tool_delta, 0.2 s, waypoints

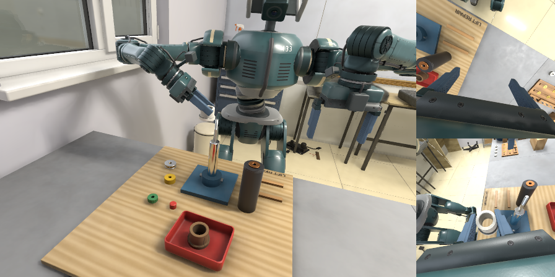R 18 232 661, 79 61 -5, -7 0 -100, 40. L 326 226 506, 0 100 0, 100 0 -10, 110. Base. Camera 456, 3 45 89, 100 -7 0

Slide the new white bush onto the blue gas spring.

R537533484486500510490 L500500500 B500500500
